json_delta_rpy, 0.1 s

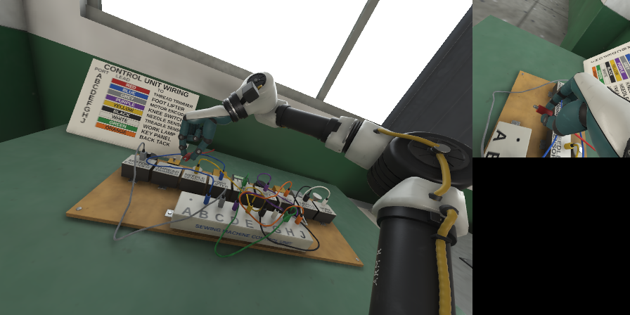R 541 -311 185, -9 20 -98, 83 55 4, 2, tips 16 35 125, 16 58 126, 7 45 64, -10 43 57, -21 41 52. Base. Head -52 10. Camera 267 -78 372, 48 -78 -41, -72 -61 33

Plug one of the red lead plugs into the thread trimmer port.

{"arm": {"position": {"x": -1.2, "y": 2.3, "z": 0.5}, "rotation": {"roll": 0.0, "pitch": 0.1, "yaw": 0.3}, "grip": 0.00}}
